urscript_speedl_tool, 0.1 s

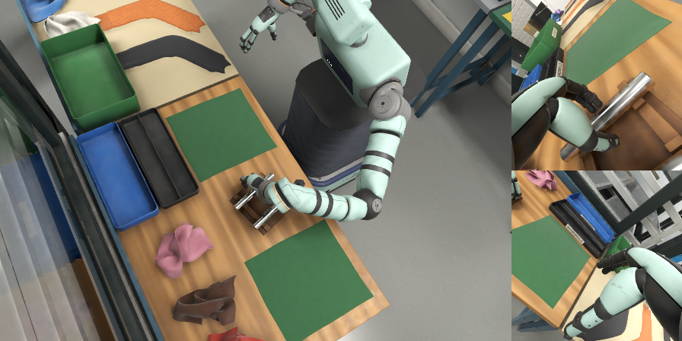R 87 894 806, 0 100 0, -87 0 -49, 81, tips 13 -10 103, 18 89 104, 3 90 105. L 90 1105 425, 0 100 0, 71 0 -70, 44, tips 13 -11 104, 18 -68 106, 4 -68 105. Base. Camera 1938, 8 91 40, 100 -8 0

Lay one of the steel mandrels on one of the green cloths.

speedl(in_tool([0.000, 0.000, 0.000, 0.00, 0.00, 0.00]), a=5) # right
rq_move(0) # right
set_thumb([0.000, 0.000, 0.000]) # right
set_index([0.000, 0.000, 0.000]) # right
set_middle([0.000, 0.000, 0.000]) # right
speedl(in_tool([-0.002, -0.001, 0.017, 0.00, 0.00, 0.00]), a=5) # left
rq_move(123) # left
set_thumb([-0.002, -0.021, 0.000]) # left
set_index([-0.001, 0.021, 0.000]) # left
set_middle([0.000, 0.000, 0.000]) # left
set_base([0.000, 0.000, 0.00])
